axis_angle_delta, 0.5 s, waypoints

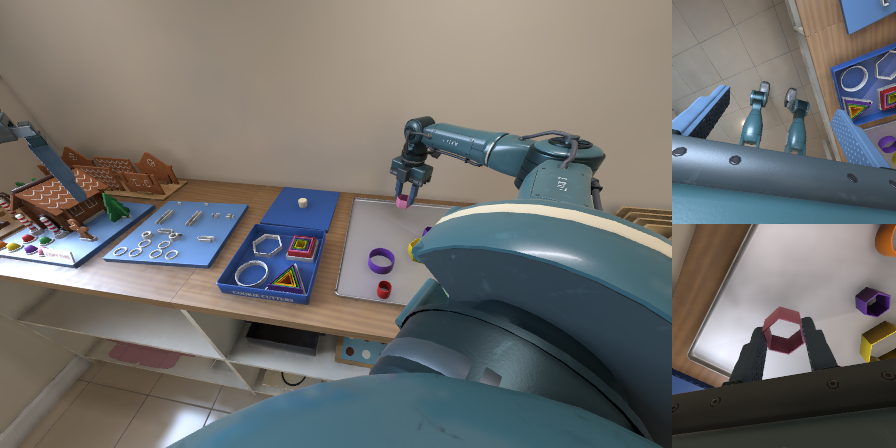R 349 -642 84, 0 -1 -100, -100 10 0, 38. L 511 57 323, 0 0 -100, 0 -100 0, 110. Base. Head -46 40. Camera 88 -61 480, 53 -55 -64, -72 -70 0

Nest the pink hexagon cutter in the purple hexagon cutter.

right position: -10.2 2.1 -1.0; rotation: 0.25 0.04 0.97 3.0; gripper: 3.4
left position: 0.0 0.0 0.0
base: 0.0 0.0 0.0
